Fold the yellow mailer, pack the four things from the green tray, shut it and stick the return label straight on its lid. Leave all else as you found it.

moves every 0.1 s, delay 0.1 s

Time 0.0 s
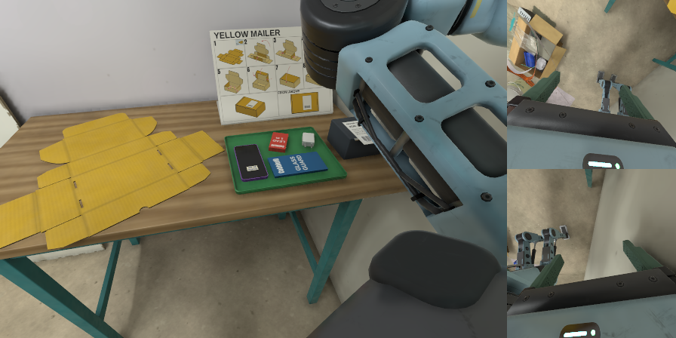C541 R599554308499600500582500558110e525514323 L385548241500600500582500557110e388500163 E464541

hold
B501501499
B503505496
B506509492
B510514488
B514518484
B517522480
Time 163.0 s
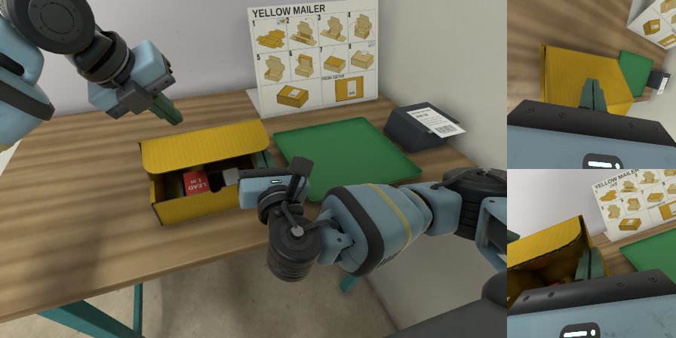C546 R502579341480501598597510520002e588577305 L468564344537587533587455521000e405549271 E483546

L506509495
R500500500500501500514 L503510491
L501506494
L500503498
hold
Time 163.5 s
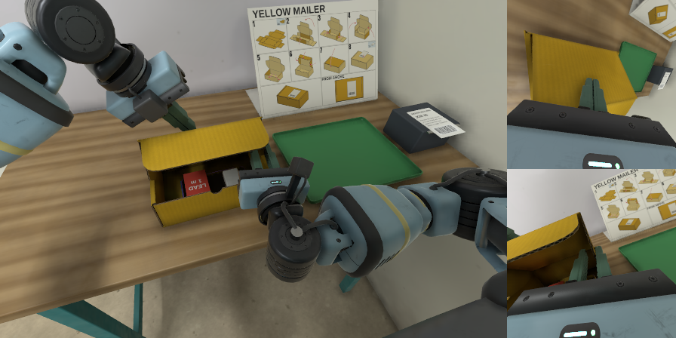C546 R502579341481501598598510519017e588577305 L470568342539587531586454521000e405552271 E483546

R500500498
R502499485
R505499472
R506498472
R508499482500500500496
R519498500
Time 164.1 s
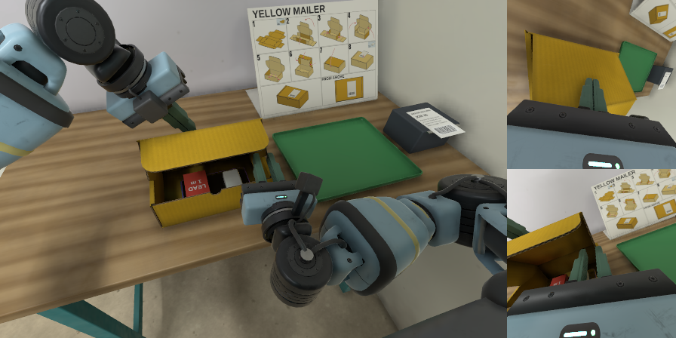C546 R504578331481501598598510519016e588581303 L470568342539587531586454521000e405552271 E483546

R531498516499500500496
R532495530495498499497
R524491537490496499500e541467493
R514486532484495499497e530463498
R505482522480493498500e521464500
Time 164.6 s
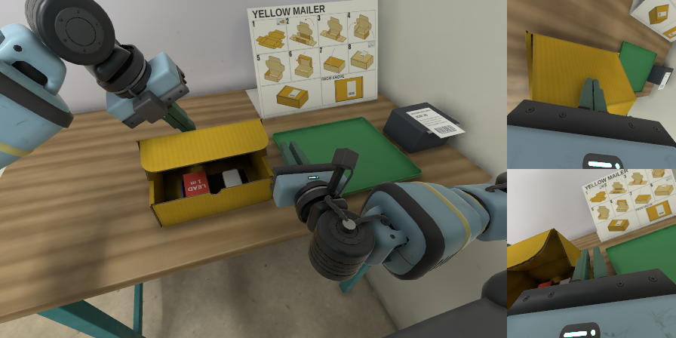C546 R518575344477511597597511521002e608567300 L470568342539587531586454521000e404552271 E483546

R499479510478492498497e513465502
R496477502477492498500
R494477498476492498500
R493478496474491498500e494483507
R492479494473491498500e486493510
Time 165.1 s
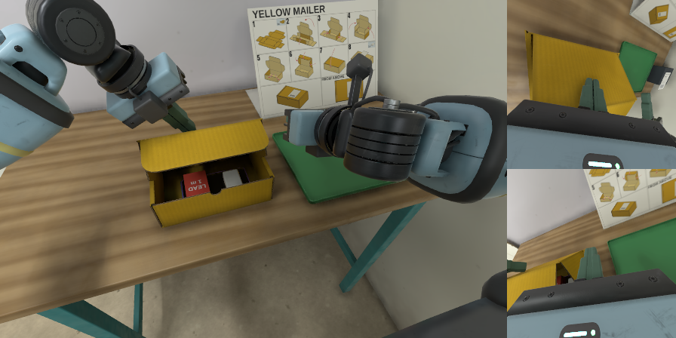C546 R517563347466549580594519529000e611552302 L470568342539587531586454521000e405552271 E483546

R490486491474491498500e484494511
R485493488475491498500
R472500479475491498500
R458502469476491499500e461490519
R448503462478492498500e451489520
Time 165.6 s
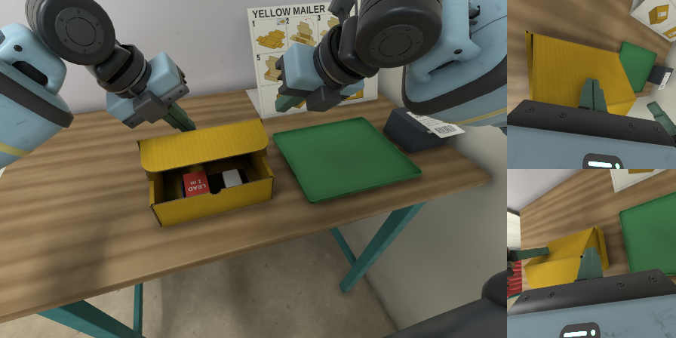C546 R507558340457580542589531533000e596548310 L470568342539587531586454521000e404552271 E483546

R446503460481494498500e448492517
R454503466485495499500
R467501476490497499500
R484501488495498500500
R495500496
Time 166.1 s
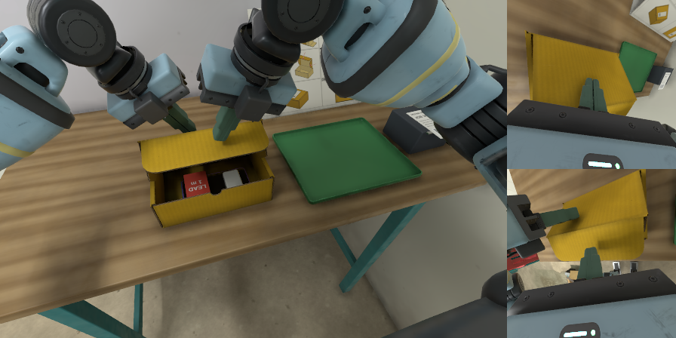C546 R484559323457589514587537531000e576546316 L470568342539587531586454521000e405552271 E483546

R500500500500500500500
hold
hold
R501504503 L500499500
R502509506 L500498501500499500500
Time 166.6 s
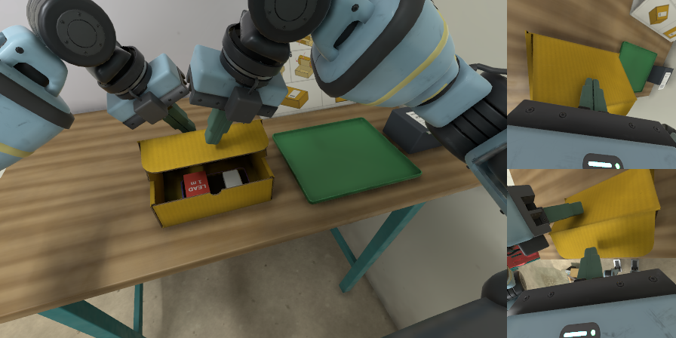C546 R483559323457589514587537532000e576546316 L470568342539587531586454521000e405552271 E483546

R502514505
R501518501501500501500 L500499499
R501522498502500501500 L501502497
R501524498503500501500 L501504496
R500522502503500500500 L501504496
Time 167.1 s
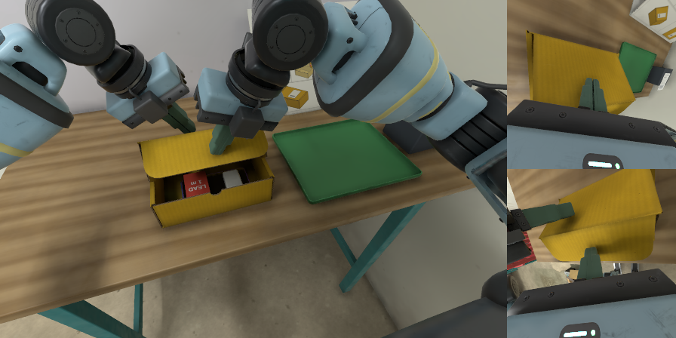C546 R484568324456588515587538532000e579553315 L470569341538587531586454522000e404553271 E483546

R499517506503501500500 L501503497
R499514508503501500500 L501504497
R500513508503501501500 L502505496
R500513507503501501500 L502507496
R500513505503501500500 L502507495
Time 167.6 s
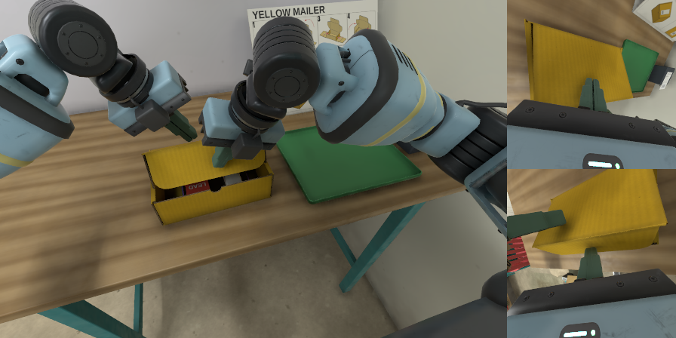C546 R484576326455587520587537534000e581556314 L471570339538587531586454522000e403554270 E483546

R500512504503501500500 L501508494
R501511502503501501500 L501509493
R501511500503501501500 L502511493
R501511499503500501500e505503499 L502511494
R501511497 L503512494
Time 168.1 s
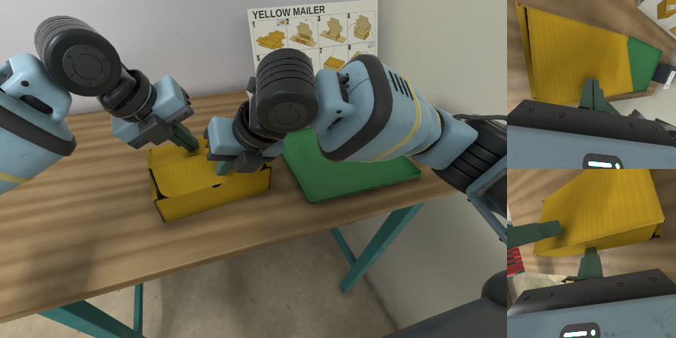C546 R484583327454585526587536535000e583560313 L472574336538587532586454522000e401558268 E483546

R502509497501501500500 L503515493
R501508496 L503518493
R501508498 L503519493497501500500
R500505500 L503519494
hold
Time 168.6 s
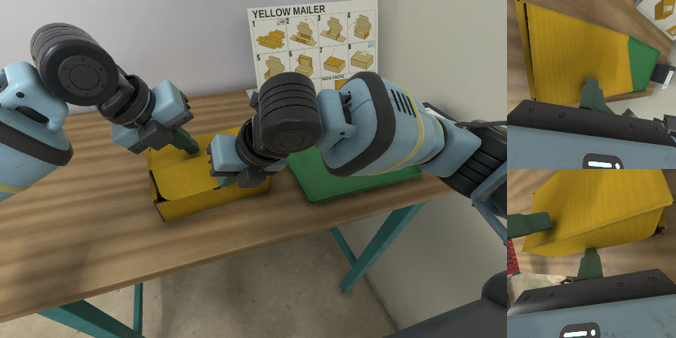C546 R485587324454585527587536535000e584562312 L472574335539585535585452521000e400559267 E483546

hold
L502516497
L501512498
R499500504 L501508499
R499499505 L500505499
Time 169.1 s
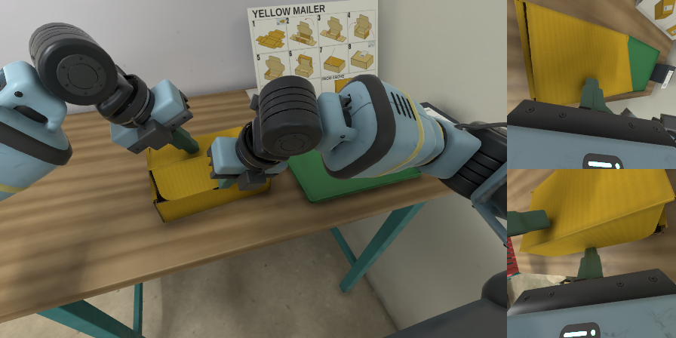C546 R485587324454585527587536535000e584561312 L472574335539586534585452521000e400558268 E483546

R498499507
R496498508 L500505498
R496498510
R496498511
R496498511
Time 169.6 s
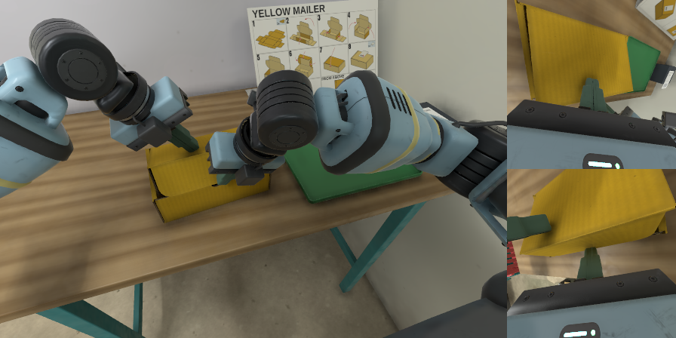C546 R484586326454585526587536535000e583561312 L471574336539586534586453521000e401558268 E483546

R496498510
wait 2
R498501507
hold
R498500507
R498498507 L503504496
R498495507 L502502498
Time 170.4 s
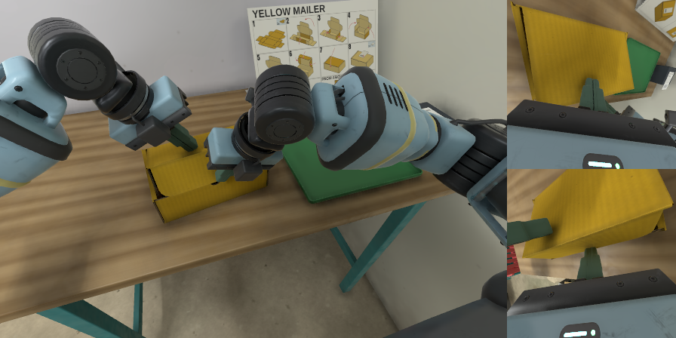C546 R484585327454585526587536535000e583561313 L471574336538586534586453521000e401557268 E483546

R498494507 L502500499
R497494507 L502497500
R497494507 L502496500
R498495505 L500497501
R499497503 L500499501
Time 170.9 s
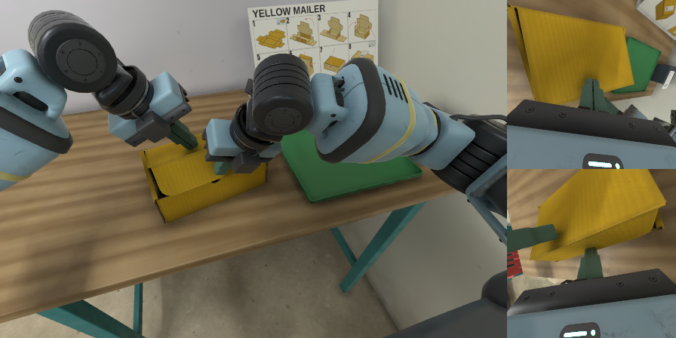C546 R483582329454585527587536535000e582559313 L471572337539587532586454522000e402556269 E483546

hold
hold
hold
hold
R502499499500492500500 L500499504500498500500
R505497498499485500500 L499499509500495500500e503493503
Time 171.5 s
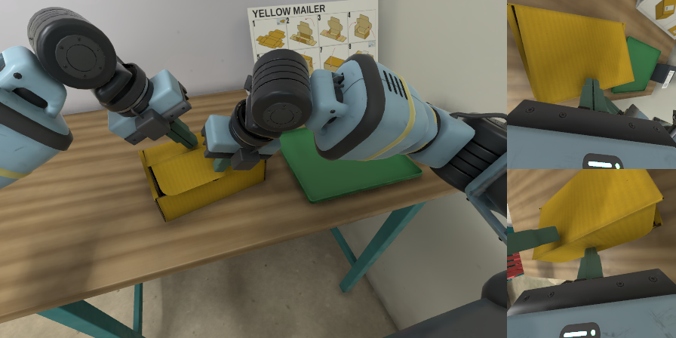C546 R483582329453585525585536538000e582559313 L471572337539587532586454522000e402556269 E483546

R507496496499485500500 L499498513500493500500
R507496493499489500500 L499498514500492500500
R507497490498493499500 L499498514500492500500
R508497488 L499498514500492500500
R509498487499500498500 L498498512500493500500
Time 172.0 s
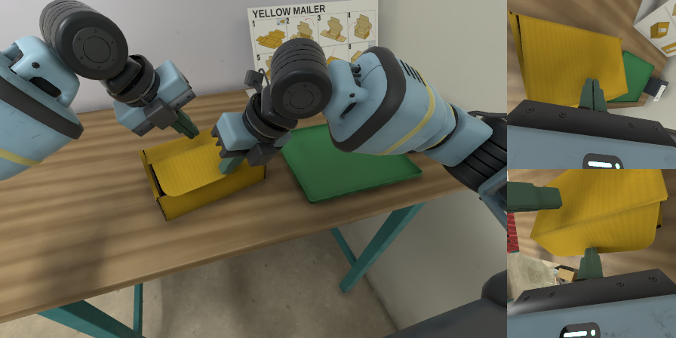C546 R487580325450585515577536552000e587558312 L471571344534587536582454535000e406553271 E483546

R509501488500501497500 L499498510500494500500
R508503490501501497500 L500499506
R508506492501500497500 L500500503
R506511494e505500498
R503515495500500499500
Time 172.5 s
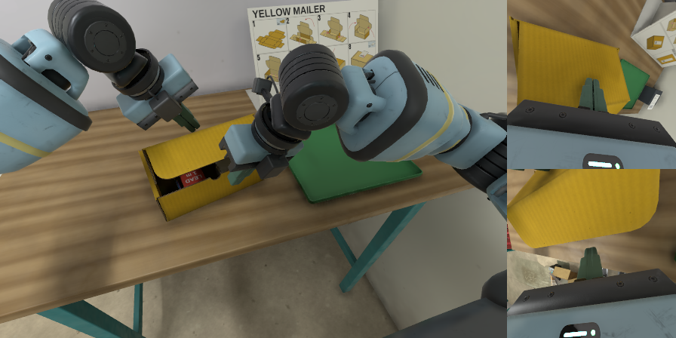C546 R491582320454588516579532552000e590558311 L471570348532587538580454539000e407552272 E483546

R501511497
L499500500500499500500
hold
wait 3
L501500499
hold
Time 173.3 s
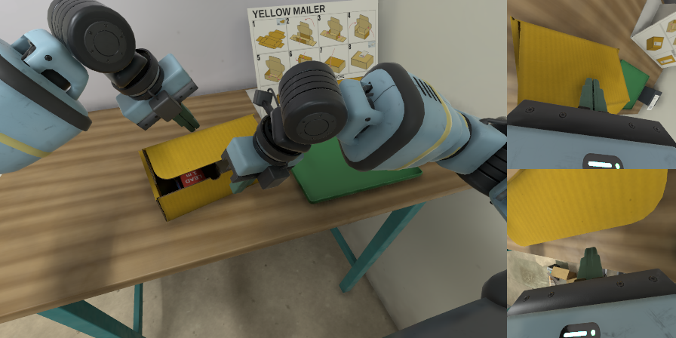C546 R491585319455588516580532551000e590559311 L470570347532587538579454539000e407552272 E483546

hold
hold
R500483501
R501466503
R500464504
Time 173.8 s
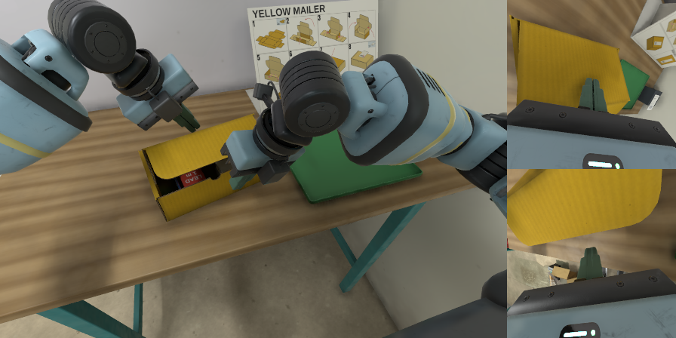C546 R491578320455588516580532551000e589556312 L471570347531587538579454540000e407552272 E483546

R497472505499500500500
R490482512498499499500
R484491518497499499500
R487500514498499499500
R494506508 L500501500
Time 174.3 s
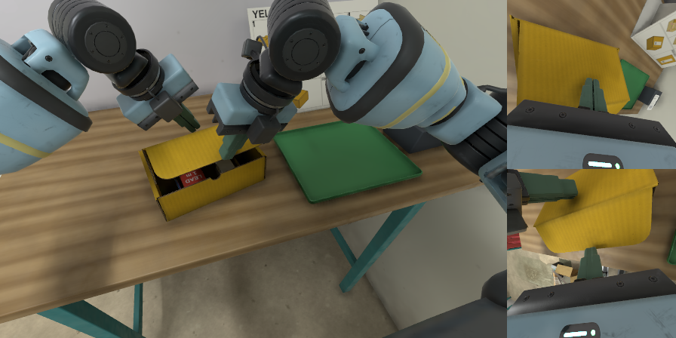C546 R487570326456589512579532551000e582551314 L471570347532587538579454540000e408552272 E483546

R498512504 L501501498
R498516503 L501502498
R497518506 L501503498
R496518509502501501500e502506499
R495515511 L500501499
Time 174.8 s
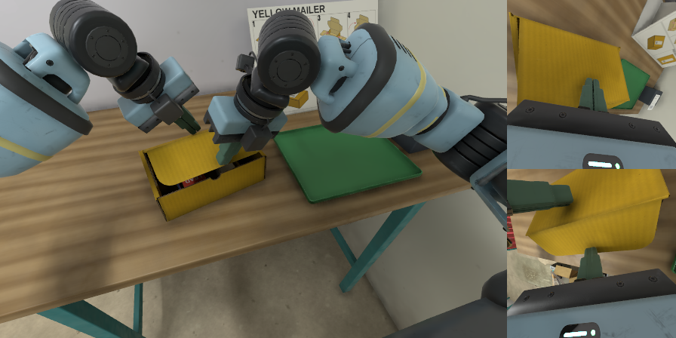C546 R485577329455588514579532552000e582555314 L471571347532587538579454539000e407553272 E483546

R495512512502500501500
R494510514 L500500500
R494509514501501500500
R495508511502501501500 L501501500
R496507508 L501502500
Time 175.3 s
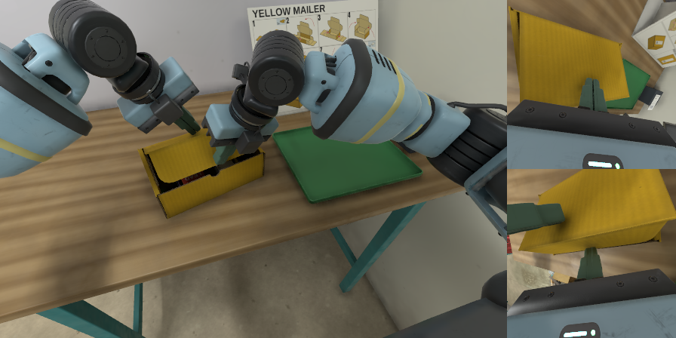C546 R482582335454587516579532552000e580557314 L471571346531587538579454540000e407553272 E483546

R498505506502500501500 L501503499
R498504504 L502504498500500500500
hold
hold
hold
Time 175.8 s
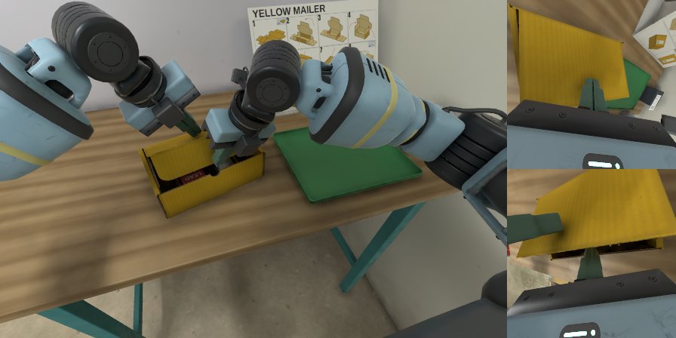C546 R482584337454587518579531553000e580558314 L471572346531587539579454539000e407553272 E483546

R500502500 L502504498501499498500
R500504500 L503507496501499497500
R500505500 L503509496501500496500
R500503500 L503508496501500497500
R501501499 L503508496501500498500
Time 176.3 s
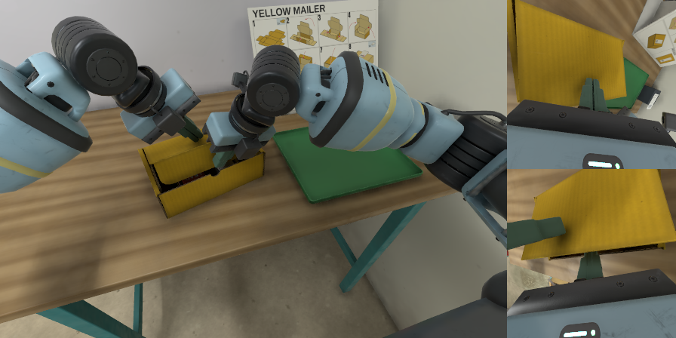C546 R482586337454587517579531553000e580559313 L472575344534584541577450539000e405557270 E483546

R502499498 L503509497
R502498497 L502508497500500499500
R502498497 L502508497
L502506498
R500498500
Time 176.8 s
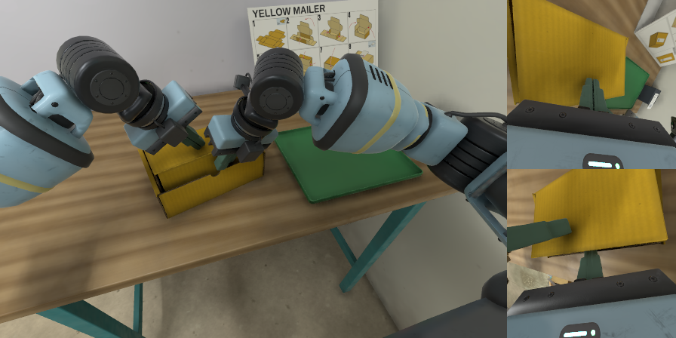C546 R483586335454587517579532553000e581559313 L473579343535584542576448539000e404560269 E483546

hold
hold
R503495497 L499504501498499502500
R508492493 L497506503497499504500
R512489496 L497508503497499504500
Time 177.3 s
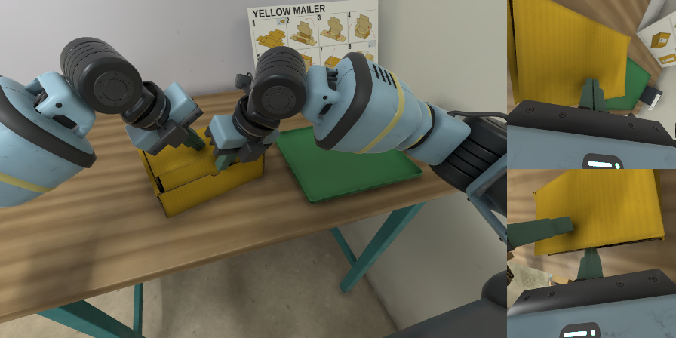C546 R484584333454587518579531552000e583559313 L472580344533585540577451540000e405559270 E483546

R515488503 L498510502499499503500
R525486517 L499512501
R536485528 L500513499
R541488529501500499500e529490491 L500514499e498504498
R540492523503499498510e529490490 L500513499
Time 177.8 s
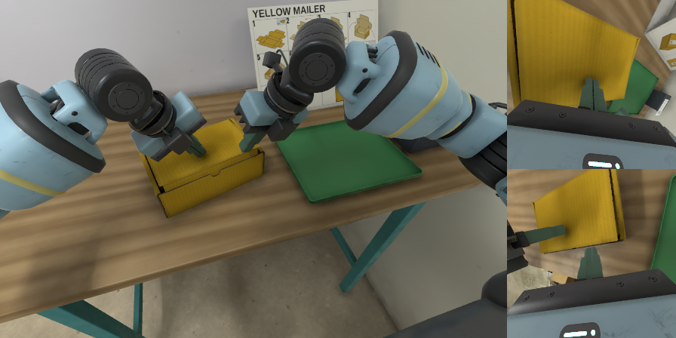C546 R499578343454587518579531553000e594555310 L472585343530587540578454542000e405561269 E483546

R540495516509497494507 L500511499
R542497510515495489504 L500510499499500500500
R544497505521494485500 L500506499
R546497502524493483504
R547497501525492482500 L500499499
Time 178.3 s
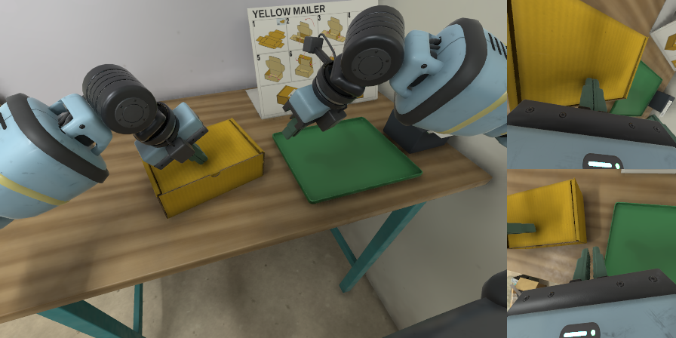C546 R523576348470586541576496564011e610551302 L472589343530587540578454542000e405563269 E483546

R547497502524493482503 L499494499
R547499504522494483500 L497488499
R547500505520494485503 L495483499499500502510
R547502507520494485500 L487484502497499507500
R548504507521493485503 L478486505494498513515
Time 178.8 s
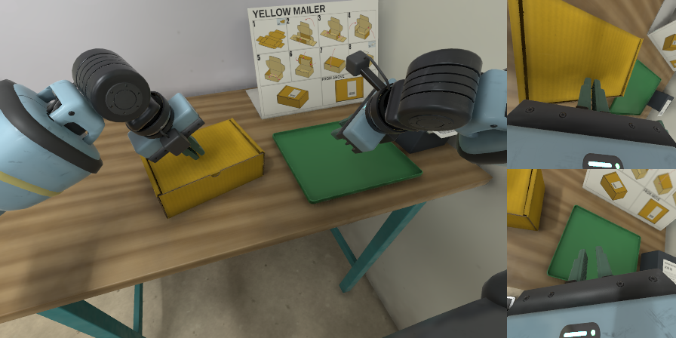C546 R549575350487569571559448561017e628549286 L469582343526589538580458543010e405558270 E483546

R549506508522493485500 L469489509491497519500
R549507508522494485503 L465490510489497523509
R549507508521494485500 L468491509490497521500
R548507507520494486503 L475493508492498517500
R548508506519494487500 L484496505495499510500
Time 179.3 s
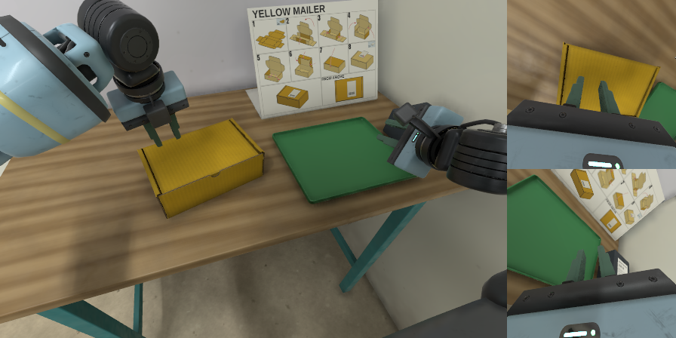C546 R575579353492539592534414539026e643543261 L453577348491597522586496551028e414544276 E483546

R547508505517495488500e511488467 L494498502498499504500
R547509505515495489500e508493471
R546509505515496490500
R546510504514496490500
R546511504513496490500
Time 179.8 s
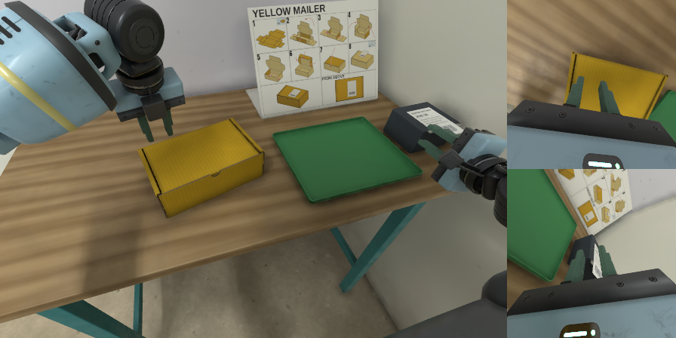C546 R600584356489514598512402515026e646538247 L452577348488597520585500552028e416542276 E483546

R545511504512496491500
R536510503510496493500
R526508502508497495500
R513504501
hold
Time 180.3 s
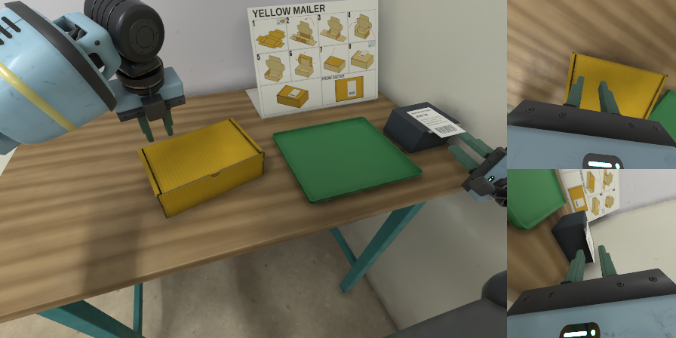C546 R618589357484500599500400500026e646539247 L452577348488597520585500552028e416542276 E483546

R500499500500500500500
hold
hold
R498500507
R497501514
R497502518
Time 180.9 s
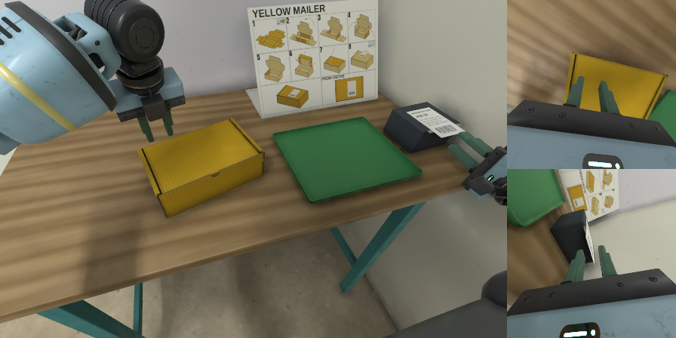C546 R617589360484500599500400500026e646540249 L452577348488597520585500552028e416542276 E483546

R497502519
R497501515
R498501510
R499500505
R500500502
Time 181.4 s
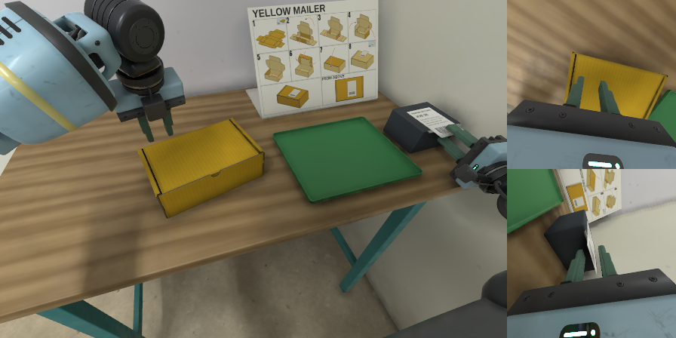C546 R616590367484500599500400500026e645543255 L452577348488597520585500552028e416542276 E483546

hold
R500500500500500500497
hold
R500500500500500500497
R500500500500500500497
hold
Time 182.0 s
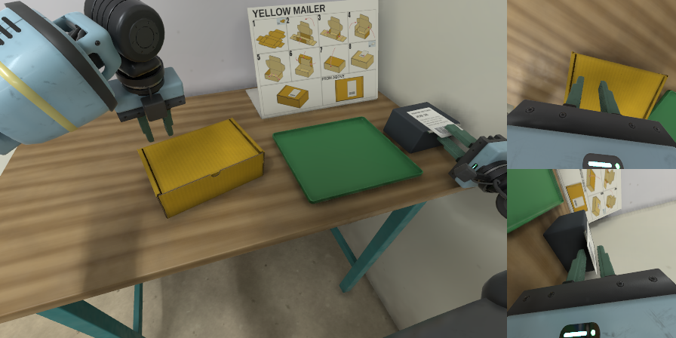C546 R616590367484500599500400500020e645543255 L452577348488597520585500552028e416542276 E483546

R500500500500500500497
hold
R500500500500500500497
hold
R500500500500500500497
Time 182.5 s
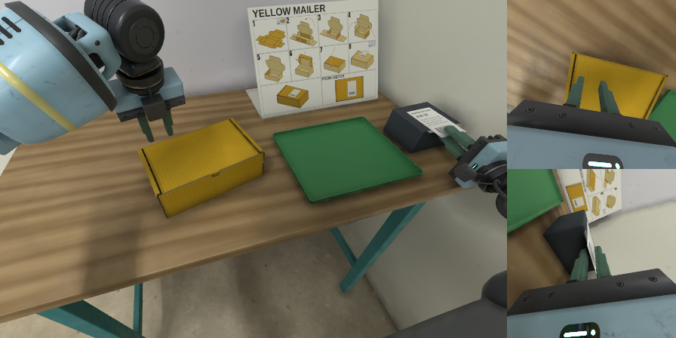C546 R616590367484500599500400500014e645543255 L452577348488597520585500552028e416542276 E483546

hold
R500500500500500500497
hold
R500500500500500500497
hold
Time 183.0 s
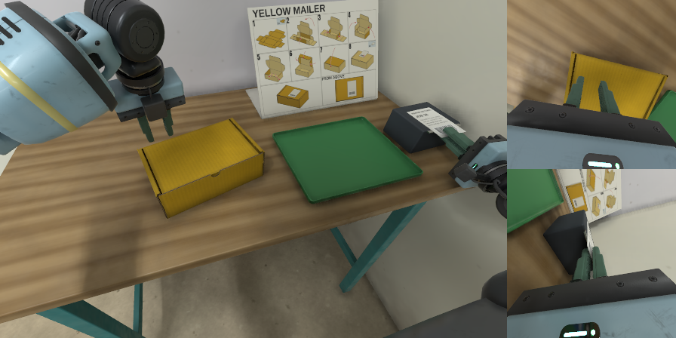C546 R616590367484500599500400500001e645543255 L452577348488597520585500552028e416542276 E483546

hold
R500499500
R501494498
R501489497
R501485496
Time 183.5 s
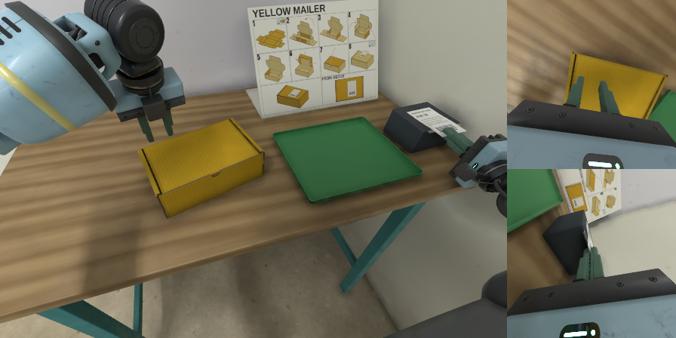C546 R616588366485500599500400500000e645542253 L452577348488597520585500552028e416542276 E483546

R500483496
R497478497
R492476498
R487477498e502499491
R481483497
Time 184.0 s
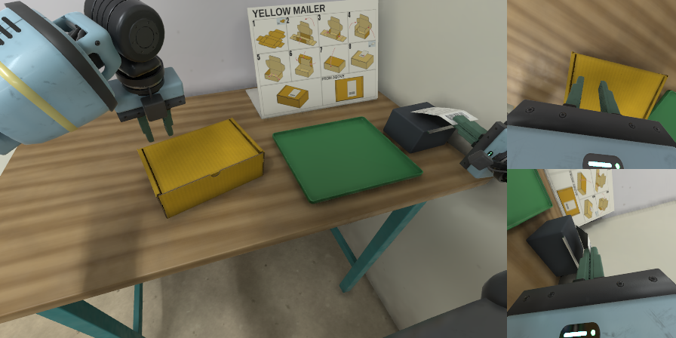C546 R614578365484500599500400500000e646539247 L452577348488597520585500552028e416542276 E483546

R471490495
R460497493500499499500
R451498492499498499500
R446499491499497500500 L500500500
R443499490499497500500
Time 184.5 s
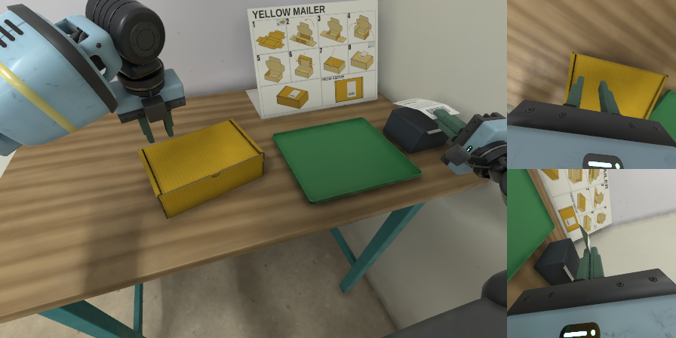C546 R594574362482501598500400501000e645541253 L452577348488597520585500552028e416543276 E483546

R444500490499497499500
R444500491499497499500
R444500491499497500500
R444500491499497500500
R443500490499497499500
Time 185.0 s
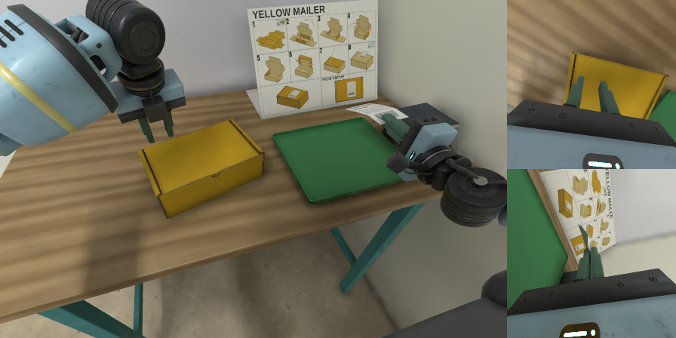C546 R567574357477503597499400502000e641547265 L452577348488597520585500552028e416543276 E483546

R444500490499497499500e475518540
R444500490499497500500e469517542
R444500491499497500500e466517541
R444501491498497500500e459517540
R444501491499497500500e456517537
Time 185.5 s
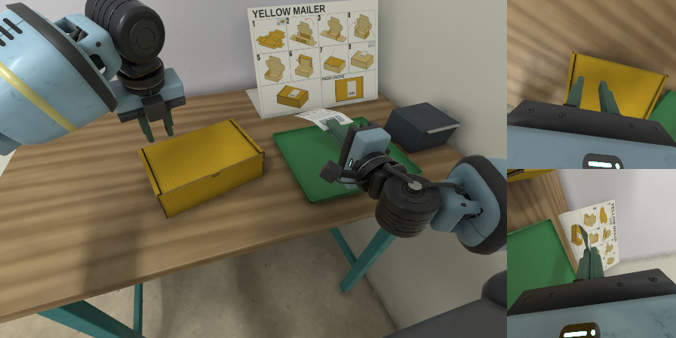C546 R536573352472505596498400504000e626556287 L452577348488597520585500552028e416543276 E483546

R444502490499497499500e453517534
R444502490499497499500e450514531
R444501490499497500500
R445501491499497500500
R445501491499497500500e446510517
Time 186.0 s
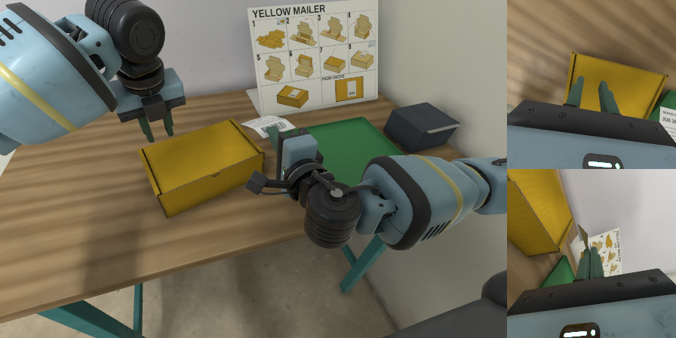C546 R502574346466507594496400506000e594566307 L452577348488597520585500552028e416543276 E483546

R449501491499498500500e450506514
R454501491499498500500
R467501494499498499500
R479500496
R490500498
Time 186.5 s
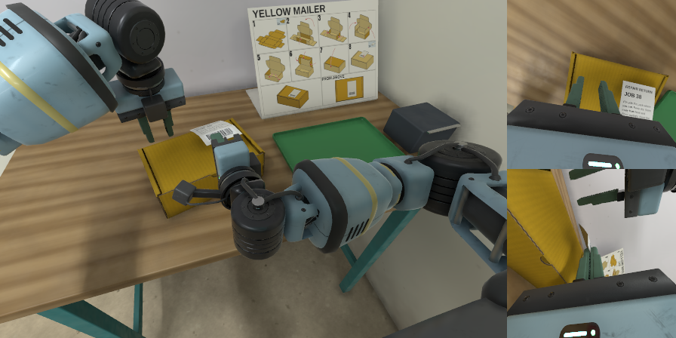C546 R480574342463509593495400507000e575569311 L452577348488597520585500552028e416543276 E483546

hold
hold
hold
hold
R501504500 L507500507
R501509500 L514500515
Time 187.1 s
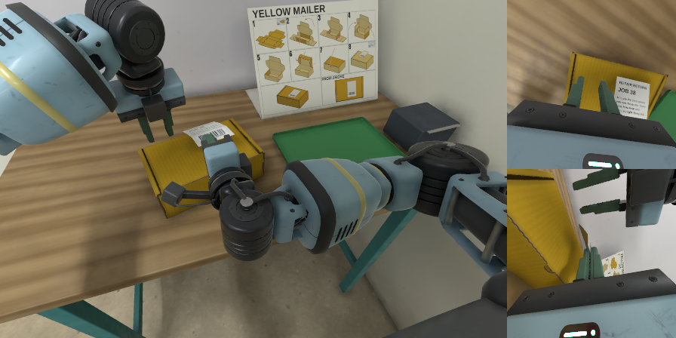C546 R477575342463509592495400507000e573570312 L452577349488597520585500552028e418542277 E483546

R501513501 L519500519
R500514501 L519501520
R499515500e500505498 L519502519
R500514499e501503499 L519506518
R500510500 L518513516
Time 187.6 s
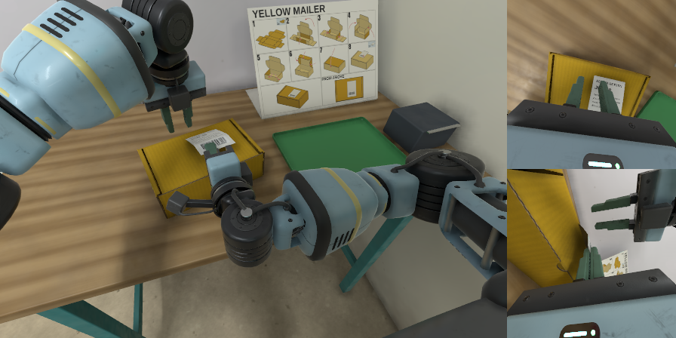C546 R477582342463509592495400507000e573573310 L462578359488597520585500552028e437539281 E483546

R500507500 L515519513
R500503500 L509520508
L503518503
L500514500
L500510500
